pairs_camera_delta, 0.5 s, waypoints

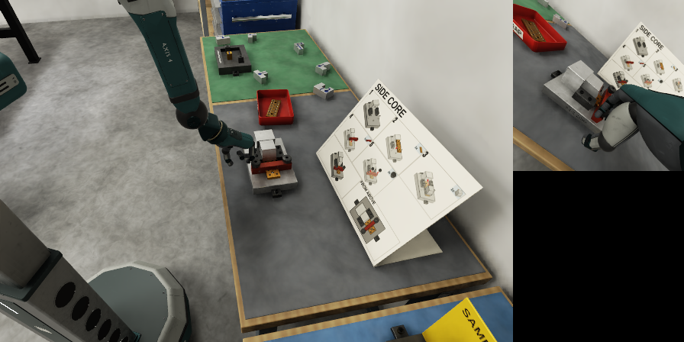R -47 -30 912, -1 65 76, 98 -14 12, 25, tips 15 16 124, 15 69 125, 6 43 74. Base. Camera 710, 0 -69 -72

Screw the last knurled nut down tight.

position x=+27 y=-9 z=+10 rotation rx=+0.6 ry=-0.2 rz=+0.3 grip=+4 thumb thumb_x=+0 thumb_y=+0 thumb_z=+0 index index_x=+0 index_y=+9 index_z=+1 middle middle_x=+0 middle_y=+0 middle_z=+0
